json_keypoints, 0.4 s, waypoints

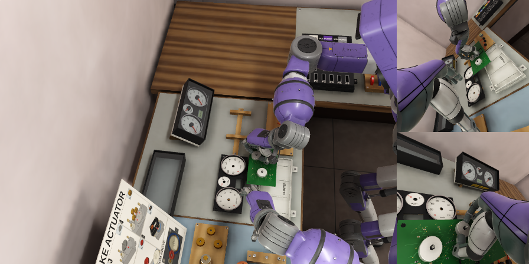R 514 74 818, 1 0 -100, 84 -54 1, 14, tips 18 26 107, 18 66 108, 6 45 63, -10 43 56. L 496 333 922, 29 -9 -95, -18 97 -14, 96, tips 15 12 123, 21 -106 124, 4 -106 125, -13 -107 122. Camera 472 863 1996, 17 -58 -80, -98 -20 -6
{"right": {"points": [513.2, 74.1, 937.6, 499.6, 83.1, 817.4, 528.3, 64.6, 817.7], "thumb": [17.7, 26.2, 106.8], "index": [18.5, 65.8, 108.2], "middle": [6.2, 44.7, 62.8], "ring": [-10.3, 42.9, 55.9]}, "left": {"points": [460.2, 343.2, 1036.0, 485.2, 389.4, 913.5, 505.9, 276.5, 930.0], "thumb": [15.0, 12.0, 123.1], "index": [21.1, -105.7, 124.2], "middle": [4.0, -106.2, 125.3], "ring": [-12.5, -106.9, 121.5]}}

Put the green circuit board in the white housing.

{"right": {"points": [470.6, 143.1, 930.2, 462.4, 148.7, 810.2, 479.2, 137.9, 810.2], "thumb": [18.0, 36.4, 103.1], "index": [19.6, 54.7, 103.2], "middle": [6.2, 44.8, 62.8], "ring": [-10.3, 42.9, 55.8]}, "left": {"points": [460.4, 343.2, 1036.5, 485.4, 389.3, 914.0, 506.1, 276.4, 930.6]}}
